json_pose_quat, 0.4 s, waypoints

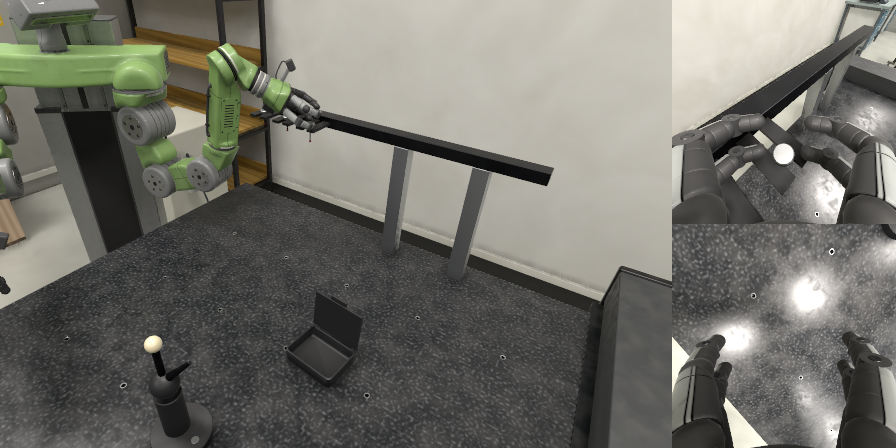R 652 -4 158, 7 15 -99, 94 31 11, 126, tips 18 -74 147, 18 74 147, -18 74 147, -18 -74 147. L 261 652 364, 6 86 -50, 100 -7 0, 38, tips 18 27 130, 18 -27 131, -18 -27 131, -18 27 130. Camera 1277 467 704, -82 20 -54, 21 98 4
{"right": {"position": [0.652, -0.004, 0.158], "rotation": [0.015, -0.581, -0.810, -0.081], "gripper": 0.126, "thumb": [0.018, -0.074, 0.147], "index": [0.018, 0.074, 0.147], "middle": [-0.018, 0.074, 0.147], "ring": [-0.018, -0.074, 0.147]}, "left": {"position": [0.261, 0.652, 0.364], "rotation": [0.341, -0.634, -0.589, -0.366], "gripper": 0.038, "thumb": [0.018, 0.027, 0.130], "index": [0.018, -0.027, 0.131], "middle": [-0.018, -0.027, 0.131], "ring": [-0.018, 0.027, 0.130]}}

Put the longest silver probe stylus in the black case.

{"left": {"position": [0.260, 0.652, 0.358], "ring": [-0.018, 0.026, 0.131]}}
